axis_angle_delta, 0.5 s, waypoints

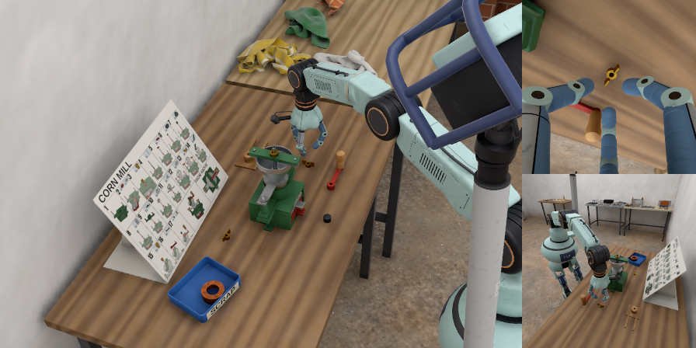R 669 -118 885, -1 0 -100, 42 -91 0, 36, tips 0 -27 146, 22 13 146, -22 13 146. Base. Camera -318 901 2075, 56 -48 -67, -68 -73 -6

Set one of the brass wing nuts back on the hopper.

position: 0.3 -0.1 -2.7; rotation: -0.39 -0.92 0.03 0.4; gripper: 4.2; thumb: 0.0 -0.1 0.0; index: 0.3 0.2 0.1; middle: -0.3 0.1 0.1
